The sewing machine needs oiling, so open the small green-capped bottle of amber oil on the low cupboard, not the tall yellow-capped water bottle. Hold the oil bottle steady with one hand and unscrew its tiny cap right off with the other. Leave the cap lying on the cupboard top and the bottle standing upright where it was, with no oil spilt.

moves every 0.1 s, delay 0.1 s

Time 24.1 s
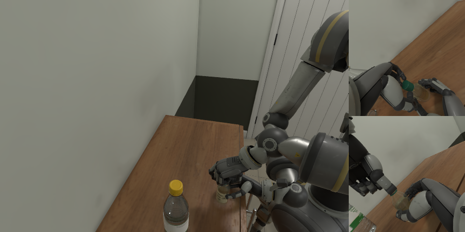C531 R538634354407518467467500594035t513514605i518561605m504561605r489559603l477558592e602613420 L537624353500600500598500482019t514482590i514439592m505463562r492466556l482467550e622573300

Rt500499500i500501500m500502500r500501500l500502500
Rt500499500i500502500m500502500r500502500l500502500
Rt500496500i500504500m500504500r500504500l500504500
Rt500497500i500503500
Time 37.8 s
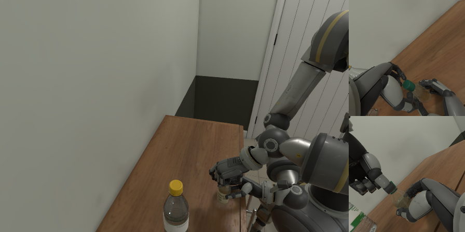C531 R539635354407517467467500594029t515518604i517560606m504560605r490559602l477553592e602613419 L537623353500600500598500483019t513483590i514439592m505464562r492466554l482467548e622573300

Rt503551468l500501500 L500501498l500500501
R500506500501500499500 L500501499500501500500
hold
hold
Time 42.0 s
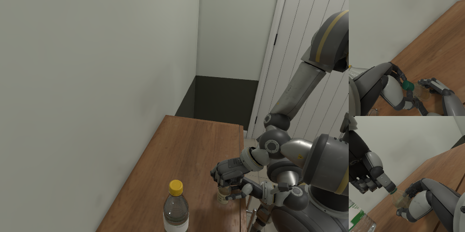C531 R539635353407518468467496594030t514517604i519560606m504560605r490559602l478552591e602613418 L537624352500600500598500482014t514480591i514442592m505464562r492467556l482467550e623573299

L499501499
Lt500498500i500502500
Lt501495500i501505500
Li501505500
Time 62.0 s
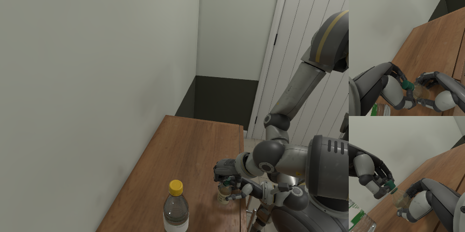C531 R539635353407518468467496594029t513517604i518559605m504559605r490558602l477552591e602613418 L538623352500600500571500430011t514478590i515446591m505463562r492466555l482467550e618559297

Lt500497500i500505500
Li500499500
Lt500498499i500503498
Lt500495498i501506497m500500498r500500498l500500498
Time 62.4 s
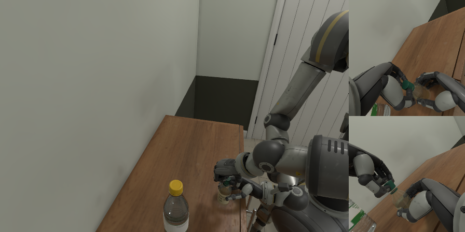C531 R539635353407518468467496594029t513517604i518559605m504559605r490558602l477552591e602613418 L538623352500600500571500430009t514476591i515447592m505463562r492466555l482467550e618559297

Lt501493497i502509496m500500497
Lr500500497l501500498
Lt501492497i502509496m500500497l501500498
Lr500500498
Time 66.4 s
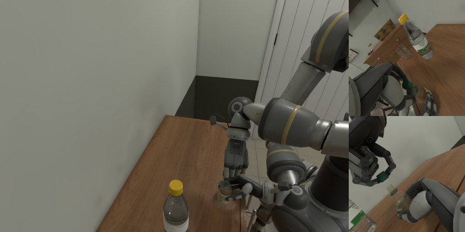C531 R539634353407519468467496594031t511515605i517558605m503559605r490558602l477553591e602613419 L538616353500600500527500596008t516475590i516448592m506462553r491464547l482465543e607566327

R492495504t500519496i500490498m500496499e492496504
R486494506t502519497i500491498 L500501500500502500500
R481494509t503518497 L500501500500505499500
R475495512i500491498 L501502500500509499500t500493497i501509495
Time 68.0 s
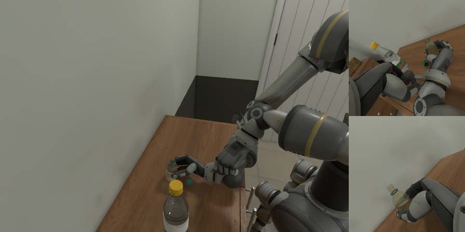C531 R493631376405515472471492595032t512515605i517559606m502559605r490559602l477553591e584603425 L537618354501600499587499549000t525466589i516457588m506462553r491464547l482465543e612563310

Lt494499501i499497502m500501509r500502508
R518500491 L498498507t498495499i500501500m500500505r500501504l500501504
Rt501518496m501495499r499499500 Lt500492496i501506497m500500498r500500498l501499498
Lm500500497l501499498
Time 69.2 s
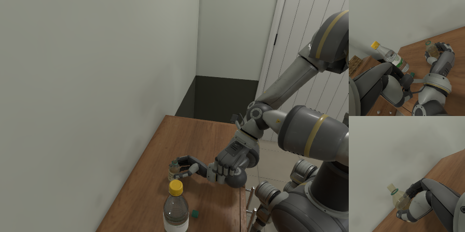C531 R499630371406515469467493594031t513515605i517559606m503559605r489559602l477553591e585604426 L536617356499600501584500554000t514466590i516456591m506464556r492465550l482466545e612564311

Lt499517502i498482501m500501503r500501504l501501503
Lt498523501i497477500m500501504r500501504l500501503
Lt498518501l500501503
Lt499510499m500500503r500500502
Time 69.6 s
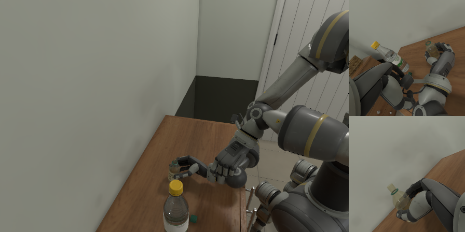C531 R499630371406514469467492594031t513515605i517559606m503559605r489559602l477553591e585604426 L535617356499600501584500554021t513484592i513436592m506465560r492466554l482467548e612564311

Lm499499503
hold
Lm500498502
Lm500499500
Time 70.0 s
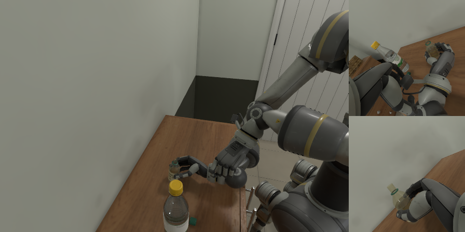C531 R499630371406514469467492594031t513515605i517559606m503559605r489559602l477553591e585604425 L535617356500600501584500554030t512490591i513431591m505464563r492466556l482468550e612564311

hold
hold
L500497500
L501492499
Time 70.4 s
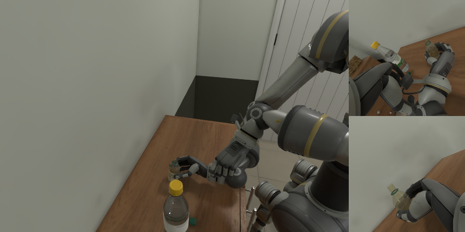C531 R499630371406514469468492594031t513515605i517559606m503559605r489559602l477553591e585604425 L536617356500600501584500554030t512490591i513431591m505463563r492466556l482468550e612564311

R497500502e496497500 L501486497
R493500504e494496501 L502483496500502500500
R487500507500500498500 L502484494500506500500
R482500510500500496500 L502486492499510500500e504488484
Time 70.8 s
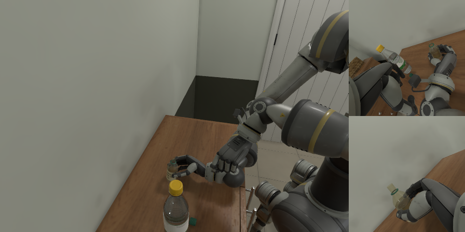C531 R497630372406515469468492594031t513515605i517559606m503559605r489559602l477553591e584603426 L536611355499600501586500551030t512490591i513431591m505463563r492466556l482468550e612561309

R476499513500500496500 L502488490499514500500e507487482
R472500516500500495500 L502490489500516499500
R470500516500500495500 L503491489500516499500
R470501516501500495500 L502492490499515500500
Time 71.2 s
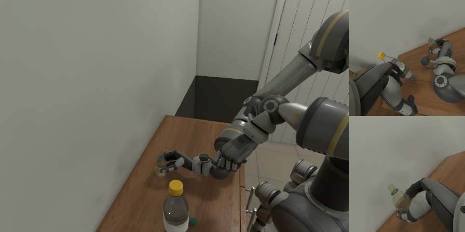C531 R485630379407521469467495594031t513515605i517559606m503559605r489559602l477553591e581600427 L537605350500600500595500532030t512490591i513431591m505463563r492466556l482468550e615557301

R472502516501500496500 L501494492500511500500
R475503515500500497500 L501496495500507500500
R480504512
R485506509500500498500 L500500499
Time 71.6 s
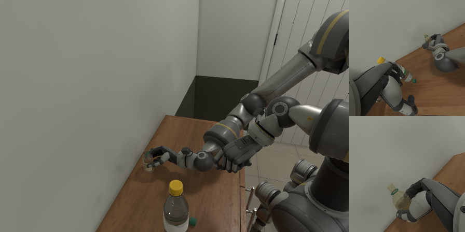C531 R474632385408526469467496594031t513515605i517559606m503559605r489559602l477553591e576596425 L538603347500600499598500517030t512490591i513431591m505463563r492466556l482468550e618555296

R490506505
R494505503
R497503501
R499503501
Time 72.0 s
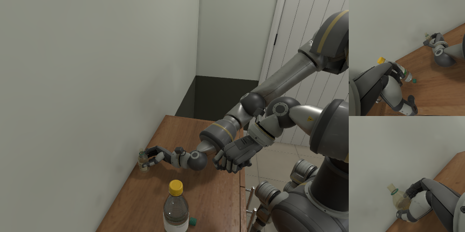C531 R470634388409527469467496594031t513515605i517559606m503559605r489559602l477553591e574594421 L538603347500600500598500517030t512490591i513431591m505463563r492466556l482468550e618555295

hold
hold
hold
R500501500t500513498i500493499m500496499
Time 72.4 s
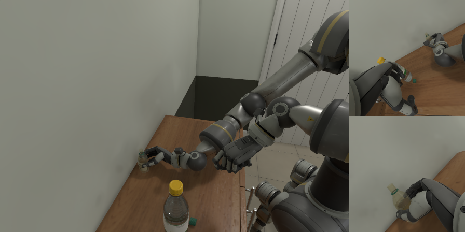C531 R469634388409527469467496594031t513515605i517559606m503559605r489559602l477553591e574593420 L538603347500600500598500517030t512490591i513431591m505463563r492466556l482468550e618555295

Rt500505500i500497500m500499500r500499500
R500501499t500499500i500501500m500501500r500501500
Rl500501500 L500500500
Rm500501500r500502500l500502500
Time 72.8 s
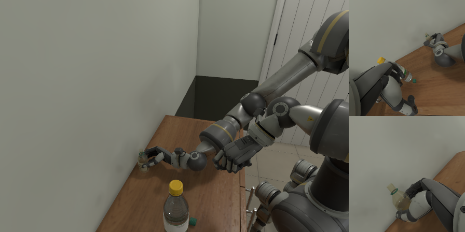C531 R469635388409527469467496594034t513513605i517560606m503560606r489559602l477553591e574593420 L538603347500600500598500517030t512490591i513431591m505463563r492466556l482468550e618555295

Rt500499500i500501500m500501500l500502500
Rt500497500i500503500m500503500r500503500l500504500
Rt500494500i500507500m500506500r500507500l500509500
Rt500493499i500510499m500509499r500510500l500512500
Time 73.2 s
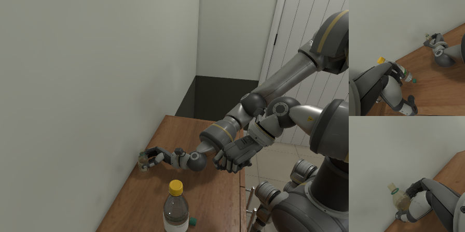C531 R469635388409527469467496594038t513512605i517562606m503563606r489562602l477557591e574593420 L538603347500600500598500517030t512490591i513431591m505463563r492466556l482468550e618555295

Rt500492499i500511499m500510499r500511500l500517500
Ri500509500m500509500r500509500
Ri500505500
Rl500502500
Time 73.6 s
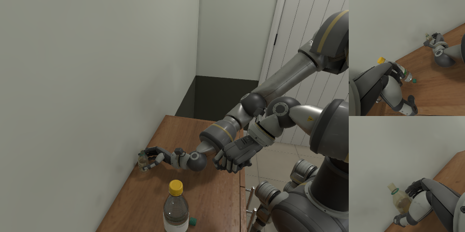C531 R469635388409527469467496594058t513503604i518575605m503574605r489574603l477575592e574593420 L538603347500600500598500517030t512490591i513431591m505463563r492466556l482468550e618555295

Rl500502499
hold
hold
R503500501t500498500i500502500m500502500r500502500l499504499 L504498497t500503502i500497503
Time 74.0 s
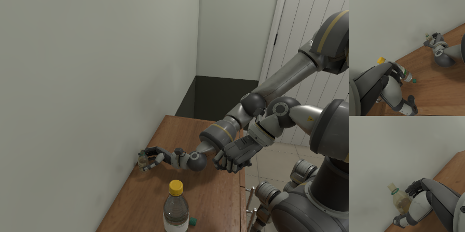C531 R469635388409527469467496594060t513503604i518576605m503576605r489576602l477575592e574593420 L538603347500600500598500517030t512490591i513431591m505463563r492466556l482468550e618555295

R507499503 L508496493t500507506i500494507
R512499505e503506520 L514493487500499500500t500510510i500491510
R515498506l500502499e504507524 L520490481t502509510i500491510
R519496507e507509527 L525487476500498500500t500505506i500495506
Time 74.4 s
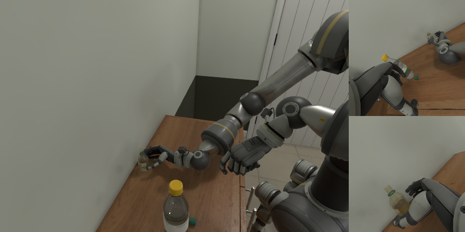C531 R473634389409527469467496594064t513501604i518577605m503577605r489577602l477578591e575595425 L542601343500600499598500518043t513498599i513423600m505463563r492466556l482468550e621554291

R522491508i500501500m500501500r500501500l500502499e509508530 L528486473501497499500e525489473
R523485509t500496500i500504500m500504500r500505500l499505498e509505531 L530485472t499501501
R523481508t500493500i500508500m500508500r500508500l499508496e508502530 L530485472500498500500
R521479507t500493500e506500527 L530486472500498500500
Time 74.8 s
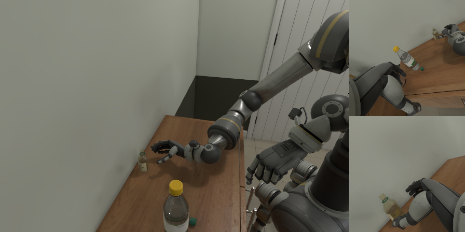C531 R483629393409528469467496594069t513499604i518580605m503580606r489580603l477579590e579598438 L555594331500600500598500521048t513501603i513419604m505463563r492466556l482468550e632550279

R517480506e504499522 L529486472500498499500
R511485504 L526487475500498499500
R507491503 L522489479
R503495502 L516492485500499500500
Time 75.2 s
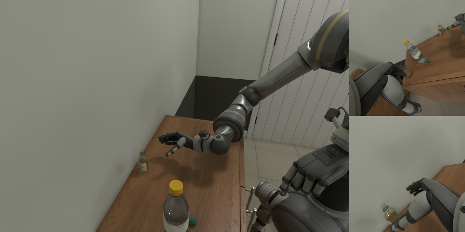C531 R490622395409527469467496594080t513493604i518586605m503585606r489585603l477582589e581598448 L567589319500600500597500524049t512502604i513419604m505463563r492466556l482468550e646546270

L510495491
L504498496
hold
hold
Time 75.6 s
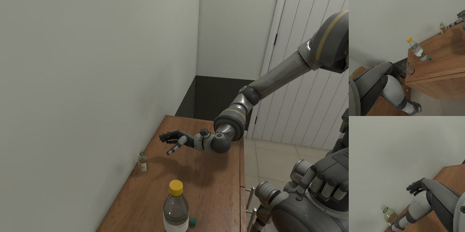C531 R490621395409527469467496594080t513493604i518586605m503585605r489585603l477582589e581598449 L571587315500600500597500525049t512502604i513419604m505463563r492466556l482468550e652545267

hold
Rm500499500
Rt500499500i499501500m500488499r500494500l500502499
Rt500498500i497502499m501464487r501472495l501486503
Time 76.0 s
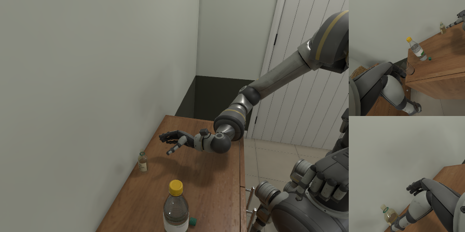C531 R490621395409527469467496594080t513493604i518586605m503585605r489585603l477582589e581598449 L571587315500600500597500525049t512502604i513419604m505463563r492466556l482468550e652545267

Rt500497499i496503499m502455467r502451474l504460495
Ri496502499m502467461r502457459l505451473
Rm501487472r502479460l503468460
Rl501490470
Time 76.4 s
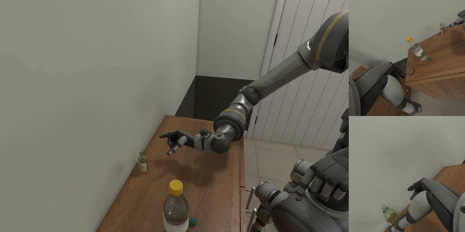C531 R490621395409527469467496594060t513490603i513588604m505538570r491534570l482535574e581598449 L571587315500600500597500525049t512502604i513419604m505463563r492466556l482468550e652545267

Rm500499496r500500492l500501487
Rr500500498l501500497
R501501498t500508501i500497501r500500499l501500497
R502501496501499499500t500511497i500493501m500500499
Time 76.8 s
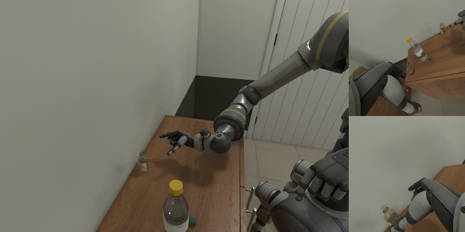C531 R490621395409527469467496594060t513490603i513589604m505536563r492534556l482532553e581598449 L571587315500600500597500525049t512502604i513419604m505463563r492466556l482468550e652545267

R503502491503497497500t500514492i500490498
R505502486504495494500t500512488i500490493
R508503480506494492500t500511490i500491489
R510504476508493490500t500510494i500491489
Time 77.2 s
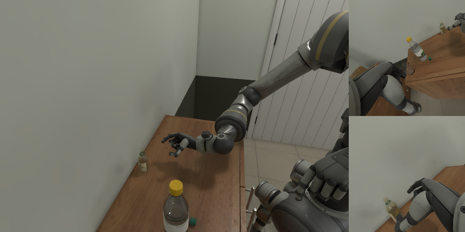C531 R492622390413535466462494592036t513507595i513575600m505536562r492534556l482532551e581598448 L571587315500600500597500525049t512502604i513419604m505463563r492466556l482468550e652545267

R511505472508492489500t500508497i500491493
R511505470509491488500t500501499i501491497e502505485
R511506470509491488500t500502499i500497499e507510480
R511506470509491488500t500502500i500496500e510512477
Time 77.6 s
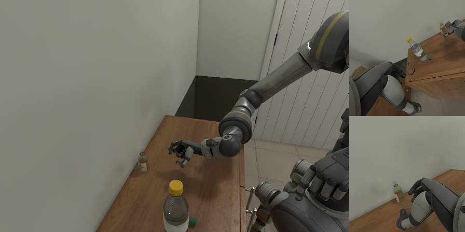C531 R497625377425554462449490585023t513514591i513564592m505536562r492534556l482532551e581599443 L571587316500600500597500525049t512502604i513419604m505463563r492466556l482468550e652545267

R511506469509491488500t500501500l500500499e510511475
R511505469509491488500t500498500i500499500e509510472
R511505469509491488500t500501500i500499500e509508470
R511506469509491488500i500497499e509506468
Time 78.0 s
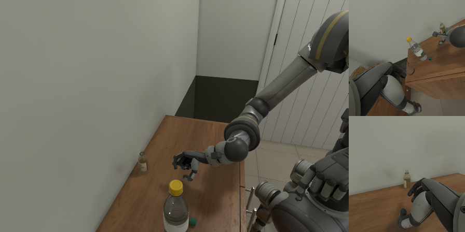C531 R503628364442572461436490576022t513515590i514562592m505536562r492534556l482532550e585604431 L571587316500600500597500525049t512502604i513419604m505463563r492466556l482468550e652545267

R511506469509491488500t501500500i500499500e509503466
R511506469510491488500t501501500e507500465
R511506470509491488500e501495468
R511506470509491488500t500501500i500501500
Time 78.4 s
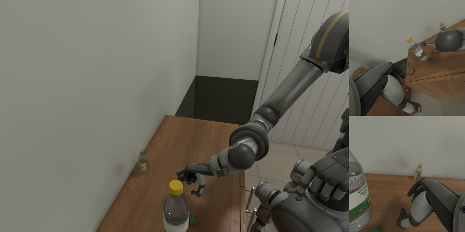C531 R508631350462586465424493565020t514516591i514561591m505536562r492534556l482532550e588605416 L571587315500600500597500525049t512502604i513419604m505463563r492466556l482468550e652545267

R509505473508492489500
R508504478506493491500
R506504484505495494500
R504502489503497496500 L500500500
